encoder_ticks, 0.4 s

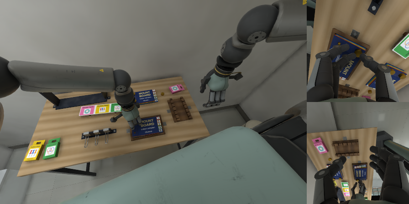R joints -2 117 6 140 -70 19 -24, 334 -377 229, 0 0 -100, -98 18 0, 60, tips 0 -39 145, 23 38 146, 0 38 146, -23 38 146. L joints 97 4 -113 103 -67 2 20, 428 -27 65, 0 1 -100, 98 21 0, 8, tips 0 13 144, 23 -30 147, 0 -12 147, -23 -29 146. Torso joints 761. Base. Head -22 55. Camera 121 -29 657, 53 -21 -82, -37 -93 0
2021,3382,2113,3642,1252,2264,1772,60,0,-39,145,23,38,146,0,38,146,-23,38,146,3157,2095,758,3215,1291,2073,2271,8,0,13,144,23,-30,147,0,-12,147,-23,-29,146,761,0,0,2048,1801,2675

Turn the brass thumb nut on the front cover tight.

2020,3382,2113,3642,1252,2263,1772,60,0,-40,145,23,38,146,0,38,146,-23,39,146,3146,2098,751,3212,1302,2059,2266,8,0,13,145,23,-30,147,0,-12,147,-23,-29,146,761,0,0,2048,1801,2674
